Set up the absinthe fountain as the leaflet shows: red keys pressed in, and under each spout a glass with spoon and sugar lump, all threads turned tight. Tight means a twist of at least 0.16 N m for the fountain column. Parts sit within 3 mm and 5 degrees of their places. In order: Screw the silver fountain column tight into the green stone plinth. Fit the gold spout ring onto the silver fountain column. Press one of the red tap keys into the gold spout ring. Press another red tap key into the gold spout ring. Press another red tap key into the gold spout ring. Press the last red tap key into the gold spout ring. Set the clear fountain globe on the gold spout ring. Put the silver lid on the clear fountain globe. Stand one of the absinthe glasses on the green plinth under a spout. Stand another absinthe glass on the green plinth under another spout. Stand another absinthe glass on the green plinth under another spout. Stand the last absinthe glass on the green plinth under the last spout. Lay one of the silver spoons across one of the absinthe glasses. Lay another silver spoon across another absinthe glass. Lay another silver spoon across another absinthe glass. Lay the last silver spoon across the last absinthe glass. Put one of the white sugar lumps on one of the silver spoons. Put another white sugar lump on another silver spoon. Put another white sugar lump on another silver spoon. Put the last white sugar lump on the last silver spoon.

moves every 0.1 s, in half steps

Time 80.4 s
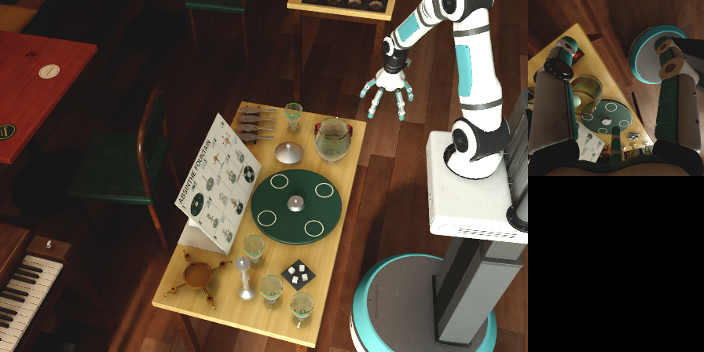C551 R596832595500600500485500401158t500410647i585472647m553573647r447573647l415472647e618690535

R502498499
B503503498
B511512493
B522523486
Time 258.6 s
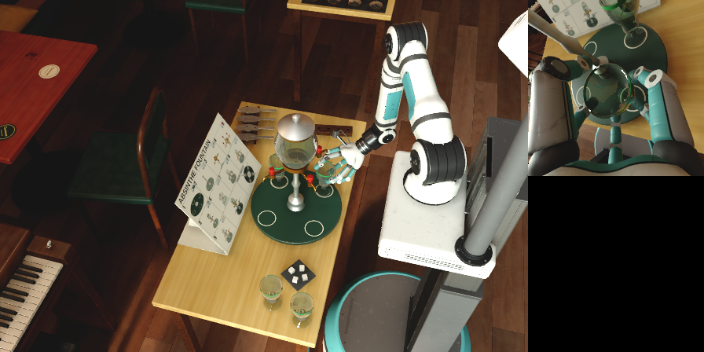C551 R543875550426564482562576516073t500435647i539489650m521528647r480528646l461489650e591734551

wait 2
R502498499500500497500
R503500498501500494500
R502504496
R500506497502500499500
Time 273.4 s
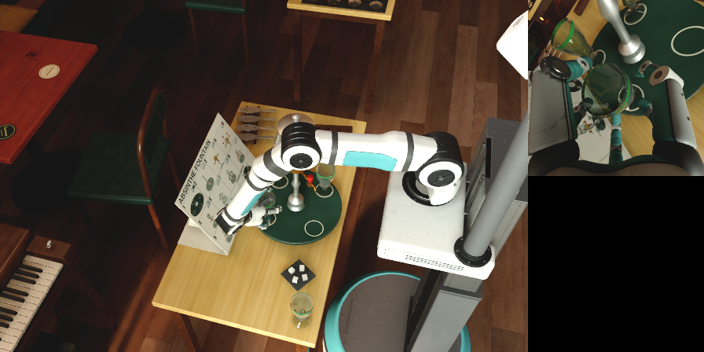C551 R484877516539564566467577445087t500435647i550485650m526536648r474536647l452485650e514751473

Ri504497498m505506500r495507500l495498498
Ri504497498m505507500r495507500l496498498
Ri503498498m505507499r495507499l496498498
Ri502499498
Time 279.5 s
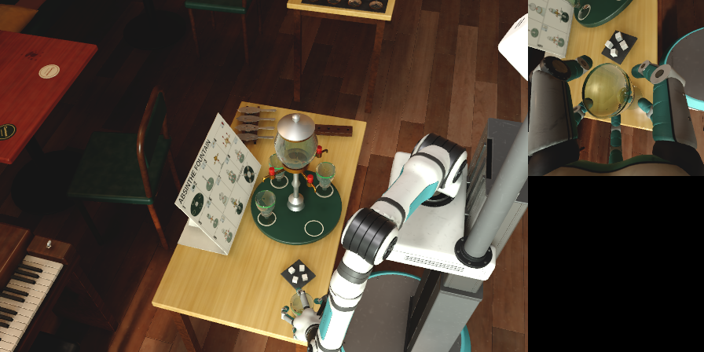C551 R514881419482565574515576437087t500435647i546485649m527537647r473537648l454485649e548745401

Ri492502500m495493499r505493499l508502500
Ri491503499m495493499r505494499l509503499
Ri492503499l509503499
Ri492503499l509503499
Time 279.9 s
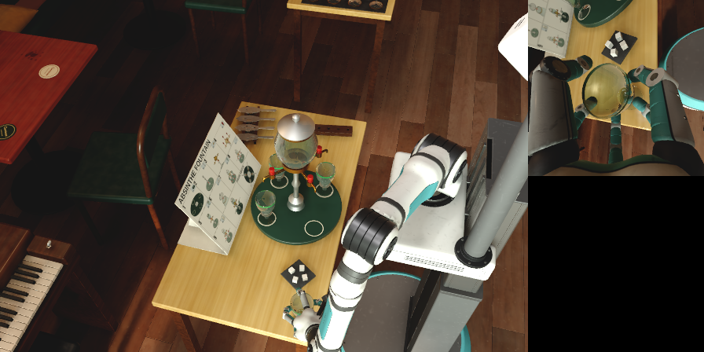C551 R514881419482564574515576437075t500435647i539488649m521529646r479529647l461488649e548745401

Ri491503499l509503499
hold
R501496502i492502499
R502480506
R505464516m499498500l508501498
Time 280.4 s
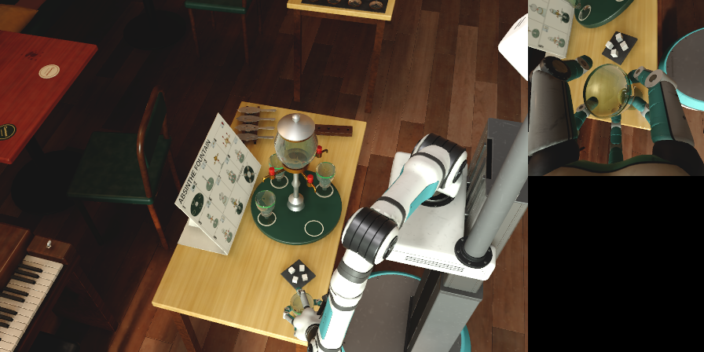C551 R514879420482564574516576437074t500435647i539489650m521529647r480529647l462489650e548743402

R510456535500498500500
R516458561
R523464586
R526470603
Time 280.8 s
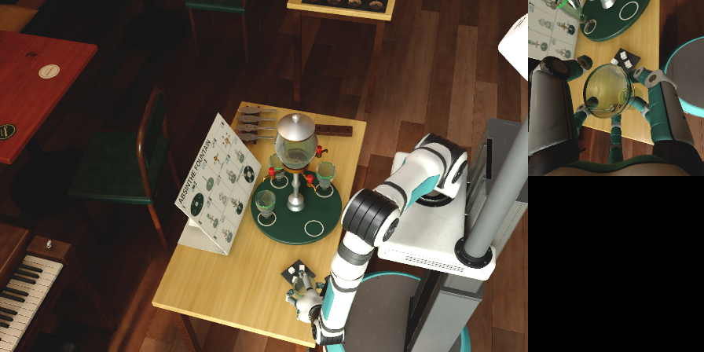C551 R517871432481565574516576437074t500435647i539489650m521529647r480529647l462489650e547732407

R530478611
R531484612
R532492614
R534500613
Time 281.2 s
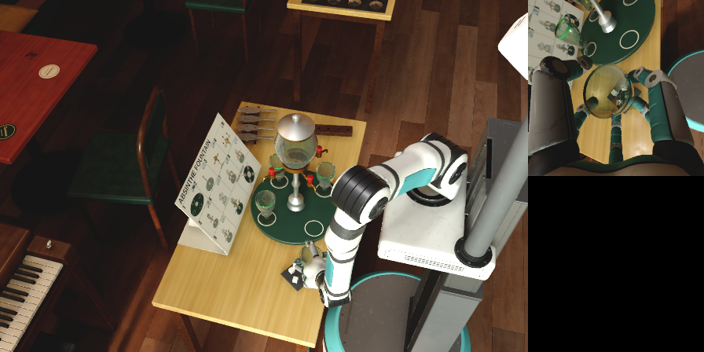C551 R523868457481565574516576437074t500435647i539489650m521529647r480529647l462489650e542725417

R534508613
R531514612
R527520613
R521522613
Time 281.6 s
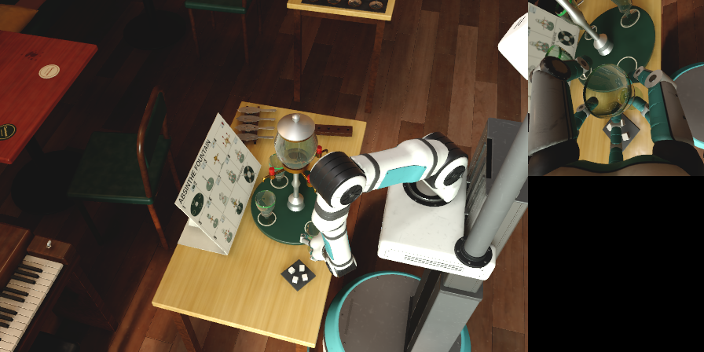C551 R529871482481565574516576437074t500435647i539489650m521529647r480529647l462489650e530729430

R510518601
R496514586
R493510566
R493506546
